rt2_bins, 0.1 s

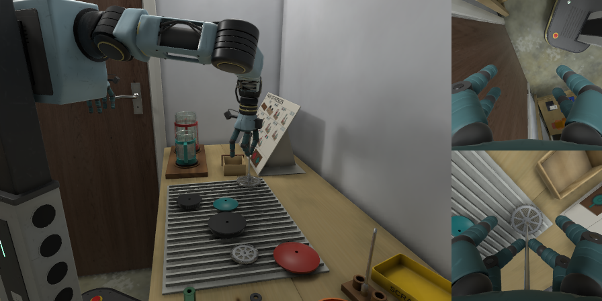R 404 -422 887, 2 8 -100, 99 -17 0, 78, tips 19 -47 131, 19 47 131, -19 8 128, -19 -8 128. L 383 203 999, 0 0 -100, -97 -26 0, 80, tips 19 48 131, 19 -48 131, -19 -48 131, -19 48 131. Base. Camera -470 -758 1201, 86 40 -32, 42 -91 -1

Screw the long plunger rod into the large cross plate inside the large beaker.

0 129 128 128 128 128 112 76 128 128 128 128 128 128 128 128 128 128 128 128 128 128 128 128 128 128 71 128 128 128 128 128 128 128 128 128 128 128 128 128 128 128
